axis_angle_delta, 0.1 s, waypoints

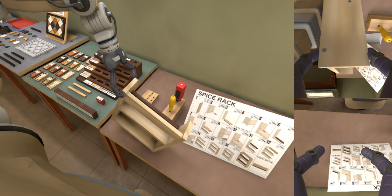R 324 -260 416, 0 0 -100, 0 100 0, 62, tips 0 -40 146, 0 39 146. L 377 302 371, 1 -33 -94, 100 1 0, 72, tips 0 46 146, 0 -43 146. Base. Camera 83 42 739, 57 35 -74, 52 -86 0

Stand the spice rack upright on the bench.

right position: 0.0 0.0 0.0; rotation: 0.93 -0.20 -0.30 0.4; gripper: 6.2; thumb: 0.0 0.0 -0.1; index: 0.0 0.2 0.0
left position: -0.2 7.3 -4.0; rotation: -1.00 0.04 0.02 2.6; gripper: 5.8; thumb: 0.0 -4.5 -1.4; index: 0.0 6.2 -2.9
